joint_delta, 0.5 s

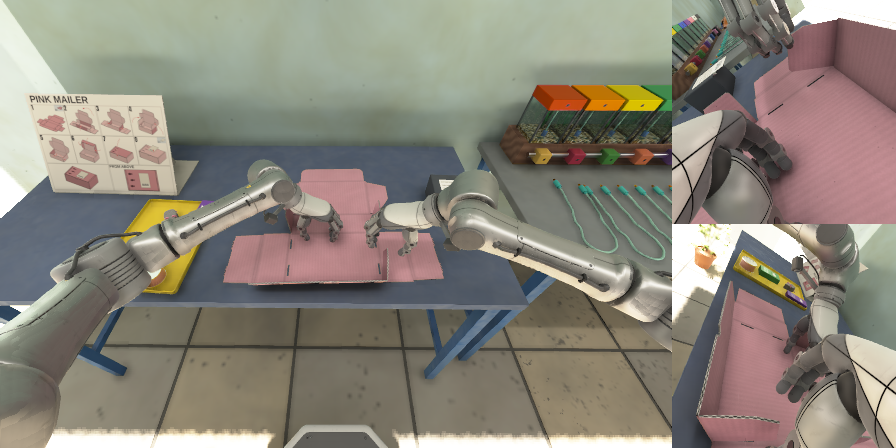R joints 36 54 -47 126 62 -57 2, 538 -122 98, 4 8 -100, 41 91 9, 54, tips 13 16 134, 25 86 135, 6 86 135, -11 86 131. L joints 48 33 -51 92 76 -63 -33, 634 46 18, 1 0 -100, -9 100 -1, 54, tips 13 -16 134, 25 -86 135, 7 -86 135, -11 -86 131. Torso joints 733. Base. Head 0 48. Camera 131 -1 631, 67 0 -74, 0 -100 0

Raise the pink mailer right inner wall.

R516551566333889525051499t500500500i500499500r500500500 L496496497491500504492485t501495500i501502500m500501500r500500500 B500500500 E501500
